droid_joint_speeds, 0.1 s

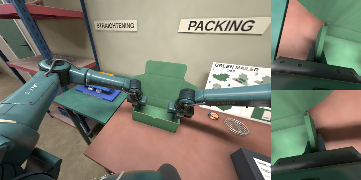R joints 107 22 -125 101 -100 57 -96, 503 -97 20, 33 -3 -94, -4 -100 2, 13. L joints 97 34 -112 102 -109 64 -107, 515 133 24, 36 0 -93, -4 -100 -1, 10. Torso joints 329. Base. Camera 107 26 454, 78 24 -58, 30 -95 0

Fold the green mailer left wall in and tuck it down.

[-0.01, 0.00, 0.00, -0.01, 0.00, 0.00, -0.01, 0.88, -0.03, 0.00, -0.01, -0.01, -0.02, -0.02, 0.01, 0.89, 0.000, 0.000, 0.000, 0.00]
